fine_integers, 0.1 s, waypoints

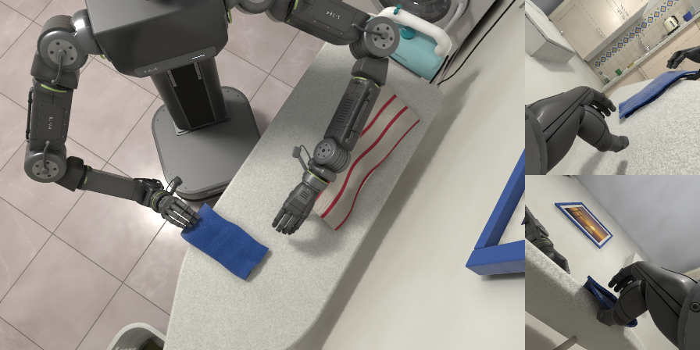R 457 -78 879, 80 60 -1, 1 0 100, 41, tips 13 12 104, 18 65 105, 3 66 105, -10 67 102, -23 67 92. L 532 133 930, 26 -47 -85, -55 65 -53, 46, tips 13 -10 104, 18 -68 105, 3 -68 105, -10 -69 102, -23 -71 92. Camera 693 37 2003, -25 8 -96, 31 95 -1
45739,-7838,87922,8325,16765,16636,4106,1279,1222,10450,1803,6534,10506,312,6641,10534,-1030,6692,10242,-2324,6701,9161,53239,13298,92962,-9606,27649,-8338,4554,1280,-1024,10437,1765,-6833,10513,324,-6843,10526,-1048,-6857,10238,-2316,-7054,9155

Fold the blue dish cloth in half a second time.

45772,-7842,88389,8378,16820,16615,2765,1284,1860,10451,1801,5793,10506,314,5806,10532,-1029,5757,10245,-2326,5768,9160,53228,13305,92970,-9594,27635,-8314,4614,1286,-1030,10438,1769,-6835,10510,320,-6854,10521,-1052,-6854,10242,-2310,-7069,9153
